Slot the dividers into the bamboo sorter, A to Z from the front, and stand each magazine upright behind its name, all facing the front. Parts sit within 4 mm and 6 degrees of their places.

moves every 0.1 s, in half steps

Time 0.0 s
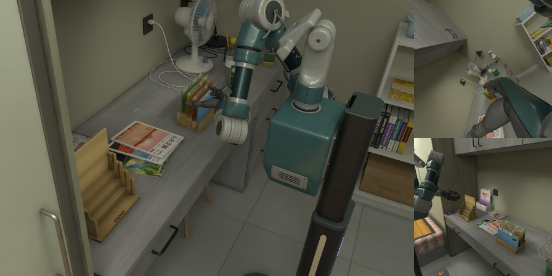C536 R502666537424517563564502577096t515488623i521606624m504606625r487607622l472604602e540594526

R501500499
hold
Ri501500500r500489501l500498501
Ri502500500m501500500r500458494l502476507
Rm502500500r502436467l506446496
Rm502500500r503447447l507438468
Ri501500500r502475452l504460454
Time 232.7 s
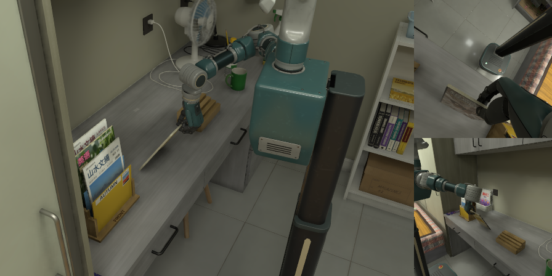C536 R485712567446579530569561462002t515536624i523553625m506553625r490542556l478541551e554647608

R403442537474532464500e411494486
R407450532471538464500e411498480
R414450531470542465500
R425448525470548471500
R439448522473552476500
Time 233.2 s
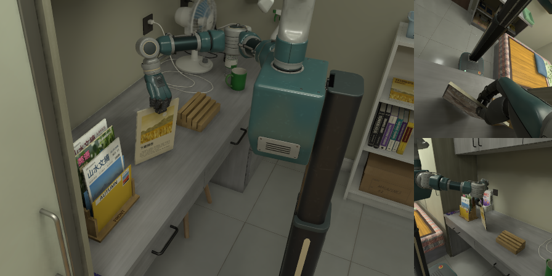C536 R464700575482596519561526426002t515536624i524553624m506553625r489543556l478542551e533646603

R455442515476556482500
R470434507479560488500t500513496i499497499m499495498
R482428502483562492500
R489426497484564496500
R490428496483564497500e527478515
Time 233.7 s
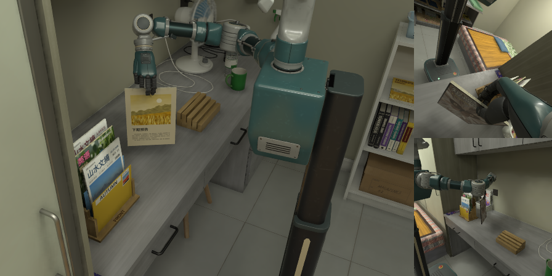C536 R458684576498600507515507401002t515536624i524554625m506553625r489543556l478542551e530643602

R490428493484564499500
R490430493483564500500
R489432492483564503500
R490432493483564503500
R489432492484564504500
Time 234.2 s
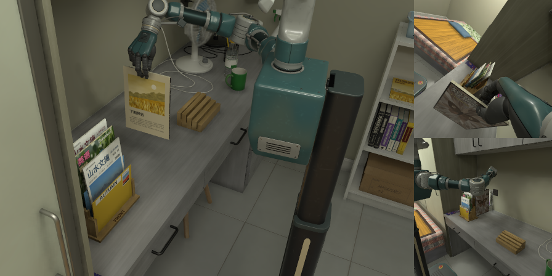C536 R455667574497600494460493408002t515537624i524554625m506553625r489543556l478542551e540639606

R490434490485566507500
R489436489486566511500
R490436487487564510500e551476511
R489436486489564511500
R487436485492566511500
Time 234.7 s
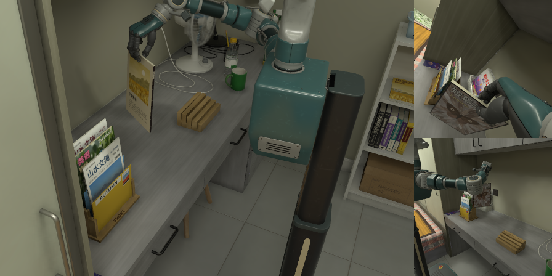C536 R450652572482598489419479445002t515537624i524554625m506554625r489543556l478542551e552633609

R486438483492566511500
R486438480493566510500
R484440479496566507500
R480438475499564504500
R476438471497564503500
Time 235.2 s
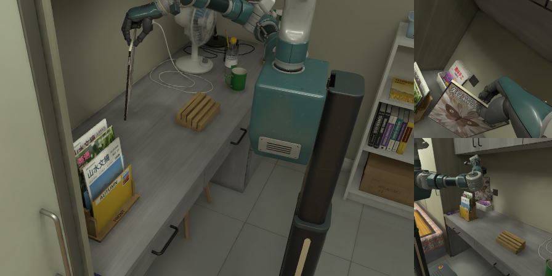C536 R445636568471596500404471498002t515537624i524554625m506554626r489543556l478542551e550628609

R471440461499560499500
R467442445499552493500
R461446428497542489500e382442449
R456452410496532484500
R453458396496520484500
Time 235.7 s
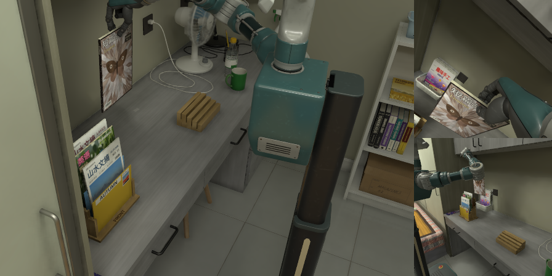C536 R436623552480598507409479535002t515537624i524555625m506554626r489543556l478542551e522616598

R451466385494510483500
R449476380494504486500
R448484379497500489500
R451490385499500493500e430472409
R453492393499500496500e444476414
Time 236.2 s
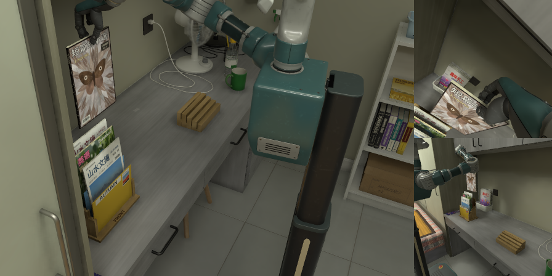C536 R422618523490599505408489538002t515537624i524554625m506554626r489543556l478542551e498607574

R462494410e457482424
R469498428e467490437
R478498448
R487498465
R494498480
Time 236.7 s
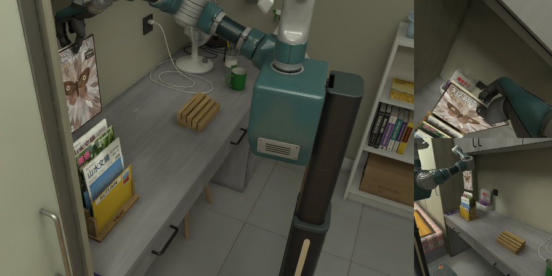C536 R416618509490599504408489538002t515537624i524554625m506554626r489543556l478542551e490603560

hold
hold
hold
hold
hold
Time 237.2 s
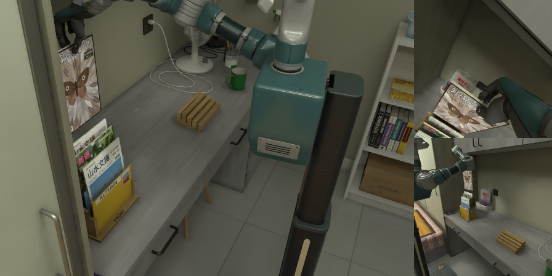C536 R416618509490599504408489538002t515537624i524554625m506554626r489543556l478542551e490603559

hold
hold
R503502497
R503506500
R504512501
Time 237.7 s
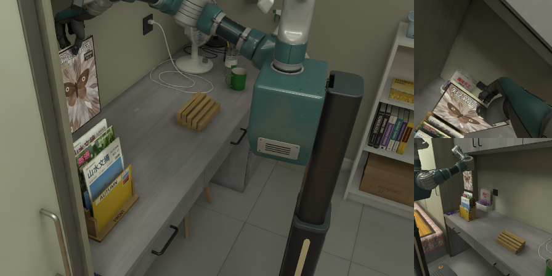C536 R416619509490599504408489538002t515537624i524554625m506554626r489543556l478542551e490604560

R504518501497500500500
R504524501
R506530503
R508534500500498500500
R510538498
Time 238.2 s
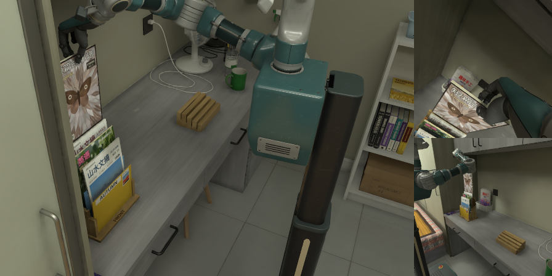C536 R417627510490599503408490537002t515537624i524554625m506554626r489543556l478542551e490608563

R510540496
R508540494
R507538493
R506534494e502518510
R503532497e501512507
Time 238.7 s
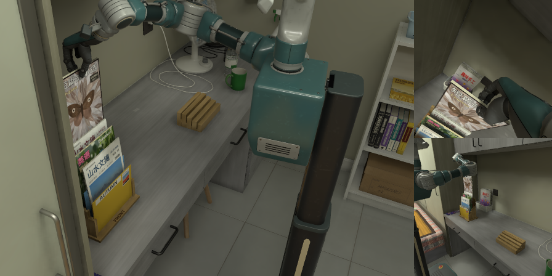C536 R418637510490599503408490537002t515537624i524554625m506554626r489543556l478542551e490614566

R500530500
R497528500
R496526499
R496526499
R499528499
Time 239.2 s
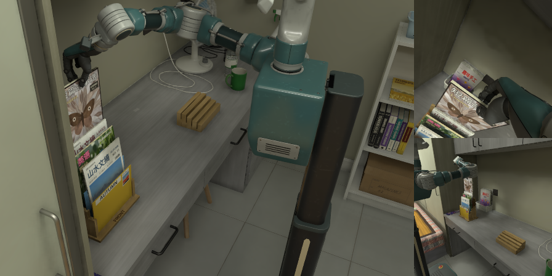C536 R417644510490599503408490537002t515537624i524554625m506554626r489543556l478542551e490617567

R500524500
R501522499
R501514499
R501510496
hold
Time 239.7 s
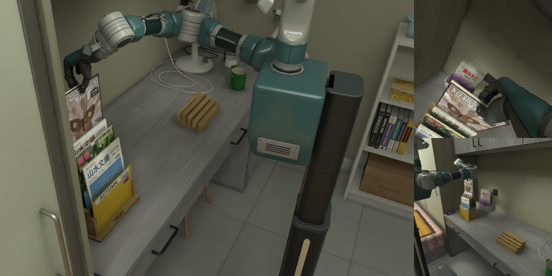C536 R416649510490599503408490537002t515537624i524554625m506554626r489543556l478542551e490621568

hold
R503498497
hold
hold
hold
